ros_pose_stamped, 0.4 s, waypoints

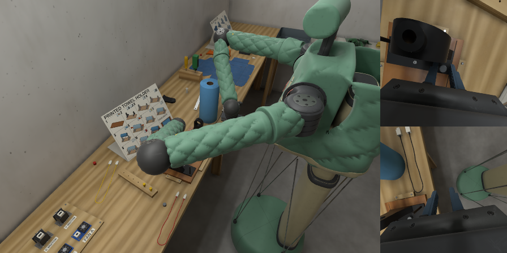R 393 -49 123, 0 -38 -93, -100 0 0, 29. L 622 273 46, 0 34 -94, 100 0 0, 27. Base. Camera 146 1041 1098, 32 -67 -67, -90 -43 -1
right_pose: {position: {x: 0.3930, y: -0.0488, z: 0.1231}, orientation: {x: 0.695, y: -0.693, z: 0.136, w: 0.135}}
right_gripper: {position: 0.0285}
left_pose: {position: {x: 0.6219, y: 0.2726, z: 0.0459}, orientation: {x: -0.695, y: -0.698, z: -0.121, w: 0.121}}
left_gripper: {position: 0.0267}
base: {forward: 0.0000, left: 0.0000, turn_left: 0.000}

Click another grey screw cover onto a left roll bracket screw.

right_pose: {position: {x: 0.3924, y: -0.0489, z: 0.1233}, orientation: {x: 0.695, y: -0.693, z: 0.136, w: 0.135}}
left_pose: {position: {x: 0.6212, y: 0.2762, z: 0.0592}, orientation: {x: -0.695, y: -0.698, z: -0.121, w: 0.121}}
